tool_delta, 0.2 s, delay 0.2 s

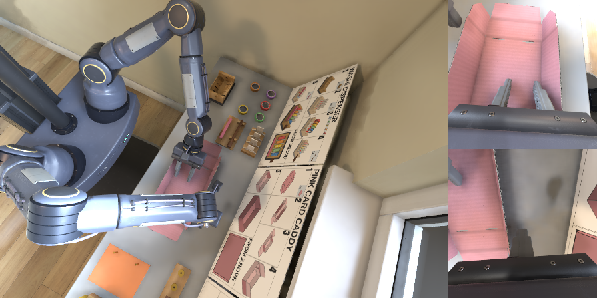R 9 877 91, 0 100 0, 92 0 -39, 0. L -67 907 241, -24 79 -56, -92 0 40, 40. Base. Camera 1684, 9 93 36, 100 -9 0

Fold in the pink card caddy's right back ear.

R467452507500500500501 L495501508500499500500 B500500500
